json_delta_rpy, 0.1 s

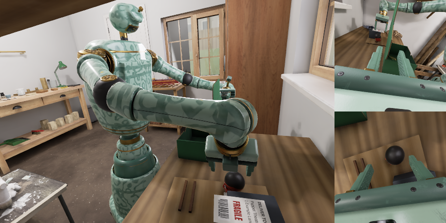R 594 -353 120, -1 47 -88, 100 2 0, 81. L 545 174 193, -4 -100 0, -100 4 1, 35. Base. Camera 603 -768 427, -38 88 -30, 93 36 -11

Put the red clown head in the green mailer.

{"right": {"position": {"x": 2.3, "y": 0.3, "z": -0.9}}}
